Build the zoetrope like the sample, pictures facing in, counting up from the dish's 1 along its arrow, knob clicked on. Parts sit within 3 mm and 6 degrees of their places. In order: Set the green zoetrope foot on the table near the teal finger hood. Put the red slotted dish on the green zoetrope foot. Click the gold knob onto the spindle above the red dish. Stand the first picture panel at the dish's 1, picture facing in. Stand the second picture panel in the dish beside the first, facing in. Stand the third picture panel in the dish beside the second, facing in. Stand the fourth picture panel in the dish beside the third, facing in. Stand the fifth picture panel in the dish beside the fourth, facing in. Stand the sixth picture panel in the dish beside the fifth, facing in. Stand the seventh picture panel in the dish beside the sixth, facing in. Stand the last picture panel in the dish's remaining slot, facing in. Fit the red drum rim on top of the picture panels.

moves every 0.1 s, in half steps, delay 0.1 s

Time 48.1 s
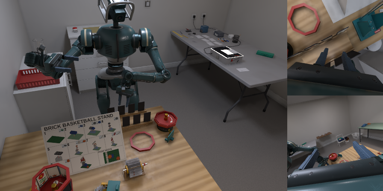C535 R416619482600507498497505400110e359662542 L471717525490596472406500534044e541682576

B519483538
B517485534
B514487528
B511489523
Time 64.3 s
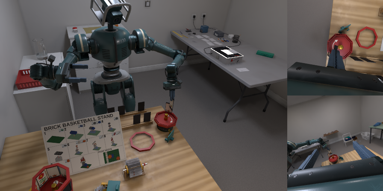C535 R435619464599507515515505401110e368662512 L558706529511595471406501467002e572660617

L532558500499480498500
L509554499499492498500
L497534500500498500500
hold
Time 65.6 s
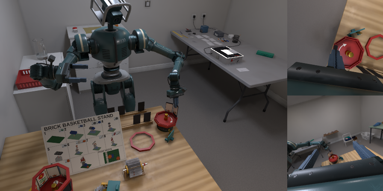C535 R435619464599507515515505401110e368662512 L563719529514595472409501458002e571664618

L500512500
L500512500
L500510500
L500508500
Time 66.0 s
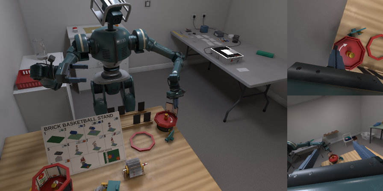C535 R435619464599507515515505401110e368662512 L563721529514595472409501458002e570665618

hold
L500502500
hold
hold
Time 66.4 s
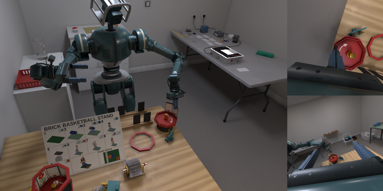C535 R435619464599507515515505401110e368662512 L563722529514595472409501458002e570665618

L500500500500500500522
hold
hold
hold
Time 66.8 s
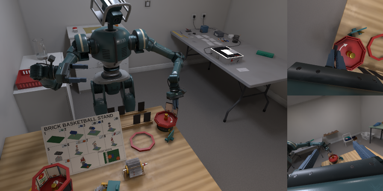C535 R435619464599507515515505401110e368662512 L563722529514595472409501458012e570665618

hold
hold
L500488500
L500462500
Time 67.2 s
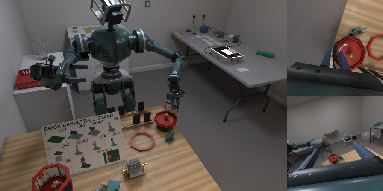C535 R435619464599507515515505401110e368662512 L563722529514595472409501458024e570665618

L493438500500506500500
L480426499500520500500
L462436498500536500500
L447464494500550500500e504484492
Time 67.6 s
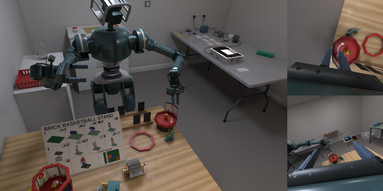C535 R435619464599507515515505401110e368662512 L560709528511595470406501467024e572660618

L437492493500558500500
L435508494500562500500
L433512496500562500500
L433512496500560500500
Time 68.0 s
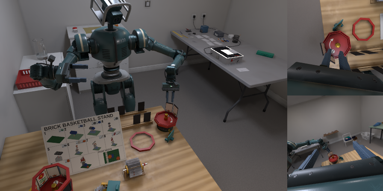C535 R435619464599507515515505401110e368662512 L547707527498595468400501509024e572660615

L435512494500560500500
L436512496500562503500
L436514496500562503500
L434512497500560500500
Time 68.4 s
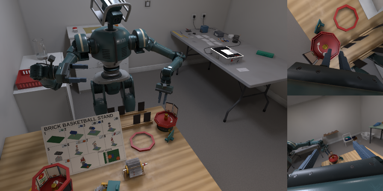C535 R435619464599507515515505401110e368662512 L534710526486595472412501547024e571663612

L436514499500560500500
L436516499500562500500
L440528498500558500500
L448542500498550501500
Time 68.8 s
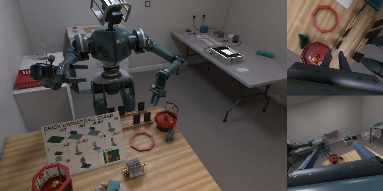C535 R435619464599507515515505401110e368662512 L520713526474595481441500581024e567666604

L461554500498538501500
L478554501500522500500
L492544499
L499522498500502500500
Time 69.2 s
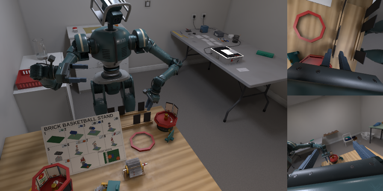C535 R435619464599507515515505401110e368662512 L512723526470595489467500594024e563671599

hold
hold
hold
hold
L501520502
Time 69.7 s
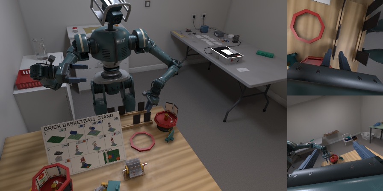C535 R435619464599507515515505401110e368662512 L511726526470595490468500595024e563672599

L502540503500498500500
L502550503
L503544500
L501528502
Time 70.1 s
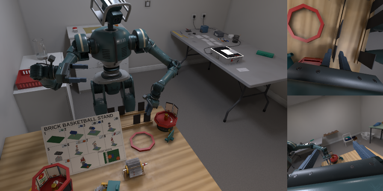C535 R435619464599507515515505401110e368662512 L512735526470595489467500594024e561675600

L500508500
hold
L500498500500500500476
hold
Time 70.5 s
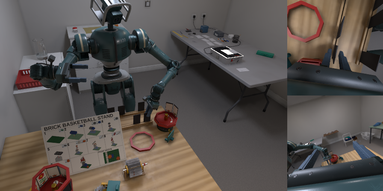C535 R435619464599507515515505401110e368662512 L512736526470595489467500594019e561675600

L500500500
hold
hold
hold
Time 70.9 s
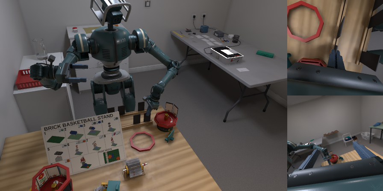C535 R435619464599507515515505401110e368662512 L512736526470595489467500594002e561675600

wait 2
L500474500
L500444500
L502418499
L504406499500498500500
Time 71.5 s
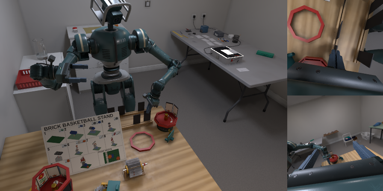C535 R435619464599507515515505401110e368662512 L512726526470595489467500594002e563672600

L515400497500492500500
L531408495500484500500
L558426489500472500500
L579450481501462502500
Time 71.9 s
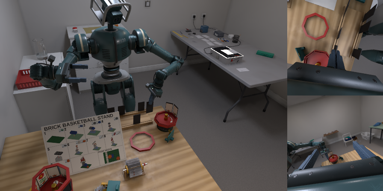C535 R435619464599507515515505401110e368662512 L519707525471595485455501589002e567664601

L596474476501454502500
L602490475500450500500
L605498475499450498500
L605502475499450498500
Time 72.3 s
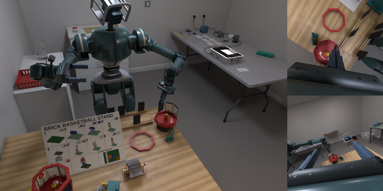C535 R435619464599507515515505401110e368662512 L540703520478595476427500568002e570660606

L604506478500450500500
L600514479500452500500
L576532483500462500500
L546550489500474500500
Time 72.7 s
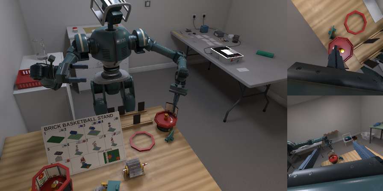C535 R435619464599507515515505401110e368662512 L559705516486595471410500543002e571659607

L519556496499486498500
L503550500499494498500
L498530501
L498512501
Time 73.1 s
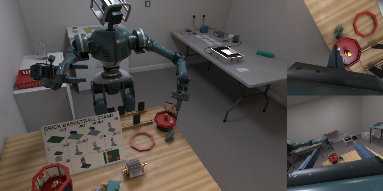C535 R435619464599507515515505401110e368662512 L563716515489595469406501534002e570663608

hold
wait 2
L502504499
L502508499
L500510500
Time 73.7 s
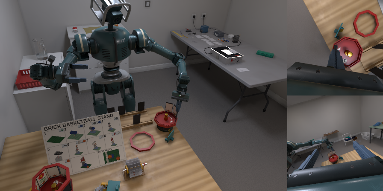C535 R435619464599507515515505401110e368662512 L563717515489595469406501534002e570663608

L500510500
L500512500
L500512500
L500512500
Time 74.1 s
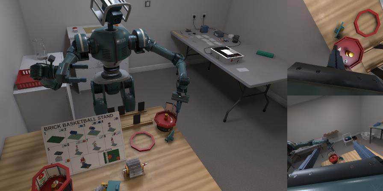C535 R435619464599507515515505401110e368662512 L563719515489595469406501534002e569664608

L500516500
L502514499
L500510500
hold
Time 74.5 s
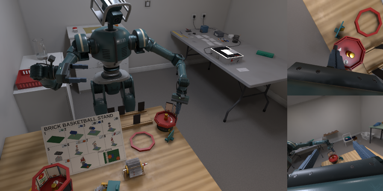C535 R435619464599507515515505401110e368662512 L563722515489595469406500535002e569665607

hold
hold
hold
hold
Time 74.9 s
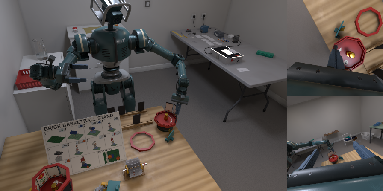C535 R435619464599507515515505401110e368662512 L563722515489595469406501535002e569665607

L502500499500500500522
hold
L500500500
hold
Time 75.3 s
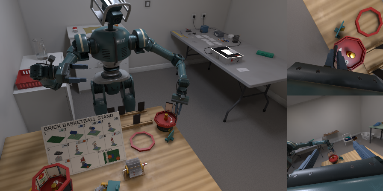C535 R435619464599507515515505401110e368662512 L563722515489595469406500534016e569665607

L500498500
L500476500
L498448501
L483428504500504500500
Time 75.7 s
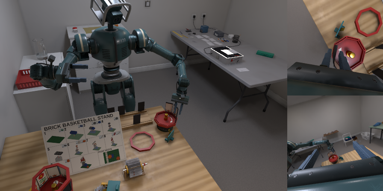C535 R435619464599507515515505401110e368662512 L563720515489595469406500535024e569664607

L461422508500508500500
L433444513500514500500
L408478518500520500500
L392504520503524500500
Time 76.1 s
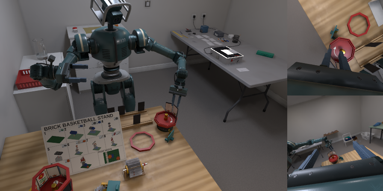C535 R435619464599507515515505401110e368662512 L553705517487594470409501541024e571660608

L389510519501524502500
L390510521500524500500
L390510521500524500500
L392510520501524502500
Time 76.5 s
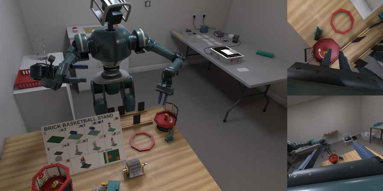C535 R435619464599507516515505401110e368662512 L529707521482595473418501557024e568664604

L392510520501524502500
L392510520500524500500
L390510521500524500500
L392510520501524502500
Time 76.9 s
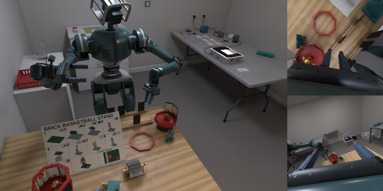C535 R435619464599507515515505401110e368662512 L509709525478595476428500569024e565668599

L392510520500522503500
L393510522498522501500
L393510522500524500500
L392508520501524502500
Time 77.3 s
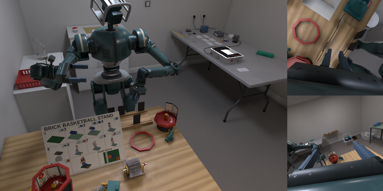C535 R435619464599507515515505401110e368662512 L482712531474595481442500582024e553676585

L393508519501522502500
L392510520500524500500
L393514522500524500500
L409528517501520502500
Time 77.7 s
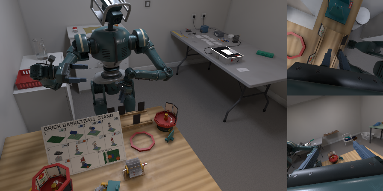C535 R435619464599507515515505401110e368662512 L462714534471595486456500590024e543679576

L430546512501514502500
L459554507498508501500
L481552504498504501500
L494536502
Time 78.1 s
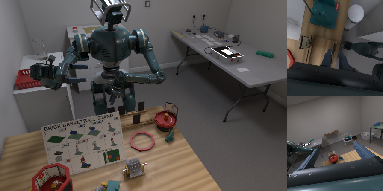C535 R435619464599507515515505401110e368662512 L447722537470595489466500594024e532684572

L500514500
hold
hold
L499520498
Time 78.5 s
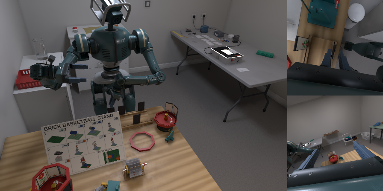C535 R435619464599507515515505401110e368662512 L446727538469595489467500594024e532685574

L498540497
L498548497
L500542497
L500526500
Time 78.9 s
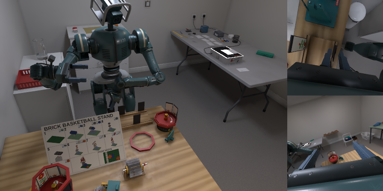C535 R435619464599507515515505401110e368662512 L446735537469595489467500594024e531688576

L500510500
hold
L500500500500502500476
hold
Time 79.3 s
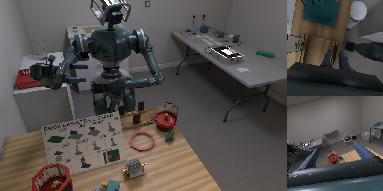C535 R435619464599507515515505401110e368662512 L446737537469595489467500594024e531688576

hold
hold
hold
hold
